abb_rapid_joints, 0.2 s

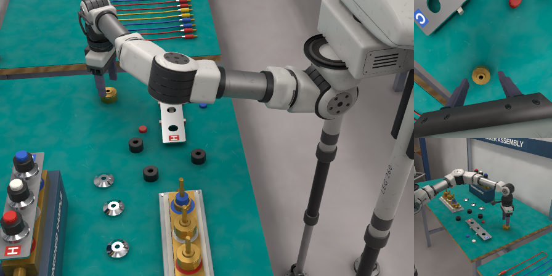R joints -5 105 96 83 74 86 -46, 709 -346 58, 0 0 -100, 50 87 0, 66. Torso joints 575. Base. Camera 747 893 959, -18 -72 -67, -97 25 0
MoveAbsJ [-5.1,105.3,96.3,82.5,73.7,85.9,-46.3], vmax, fine, tool0;
g_MoveTo 65.6;
Set_torso [575.0];
Set_base [0.0,0.0,0.0];

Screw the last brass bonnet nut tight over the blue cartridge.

MoveAbsJ [-3.7,104.9,97.2,81.3,74.3,85.3,-49.0], vmax, fine, tool0;
Set_base [-0.1,0.2,0.0];
